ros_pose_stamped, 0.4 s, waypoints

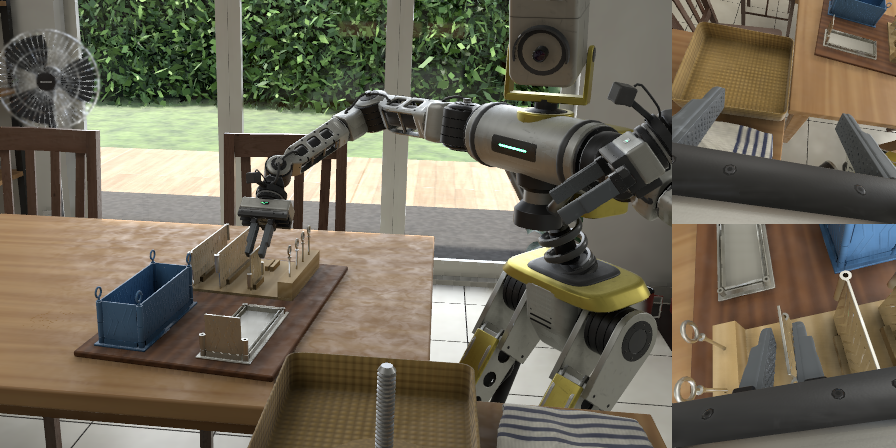R 455 -388 95, 51 55 -66, 73 -68 0, 18. L 339 357 367, 63 -48 -62, -63 -77 -4, 110. Base. Camera 1099 1088 635, -47 -83 -29, -87 49 1
right_pose: {position: {x: 0.4549, y: -0.3879, z: 0.0955}, orientation: {x: -0.836, y: -0.363, z: -0.378, w: 0.164}}
right_gripper: {position: 0.0182}
left_pose: {position: {x: 0.3389, y: 0.3573, z: 0.3673}, orientation: {x: 0.844, y: -0.311, z: 0.418, w: 0.129}}
left_gripper: {position: 0.1100}
base: {forward: 0.0000, left: 0.0000, turn_left: 0.000}

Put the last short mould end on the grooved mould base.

right_pose: {position: {x: 0.4561, y: -0.3866, z: 0.0931}, orientation: {x: -0.836, y: -0.362, z: -0.379, w: 0.163}}
base: {forward: -0.0002, left: 0.0001, turn_left: 0.000}
